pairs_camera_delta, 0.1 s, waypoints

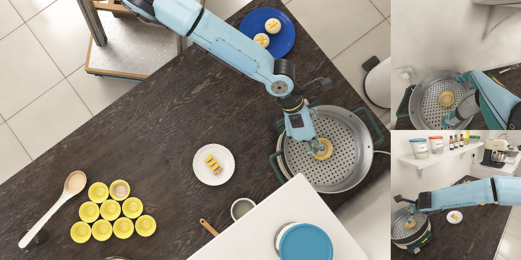R 345 -1 1177, 57 10 82, 4 99 -14, 92, tips 15 -7 124, 24 100 126, 6 100 125, -9 41 66, -21 39 59. Camera 1434, -2 -13 -99

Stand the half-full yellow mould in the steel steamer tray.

position x=-3 y=-3 z=-3 rotation rx=-0.1 ry=-0.1 rz=-0.2 grip=-1 thumb thumb_x=+0 thumb_y=+0 thumb_z=+0 index index_x=+0 index_y=+0 index_z=+0 middle middle_x=+0 middle_y=+0 middle_z=+0 ring ring_x=+0 ring_y=+0 ring_z=+0 little little_x=+0 little_y=+0 little_z=+0
